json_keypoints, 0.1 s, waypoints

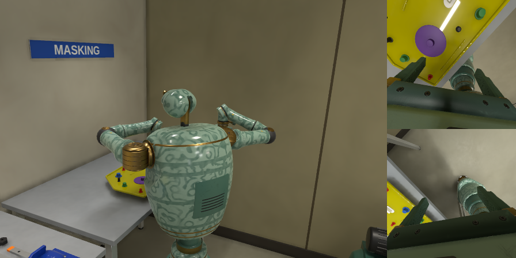R 284 -428 242, -1 0 -100, -98 -18 1, 110. L 411 -40 176, -1 -2 -100, -58 -81 2, 110. Base. Camera -987 724 794, 78 -57 -26, -58 -81 3
{"right": {"points": [285.7, -427.9, 361.7, 348.1, -416.8, 240.8, 220.2, -439.9, 242.6]}, "left": {"points": [411.5, -38.6, 296.1, 373.0, -93.4, 177.2, 448.3, 12.6, 175.0]}, "base": [0.0, 0.0, 0.000]}

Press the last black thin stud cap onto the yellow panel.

{"right": {"points": [285.6, -428.1, 361.9, 348.0, -416.9, 241.1, 220.1, -440.3, 242.8]}, "left": {"points": [411.5, -39.1, 295.8, 372.5, -93.3, 176.8, 448.2, 12.4, 174.9]}, "base": [-0.5, 0.0, 0.000]}
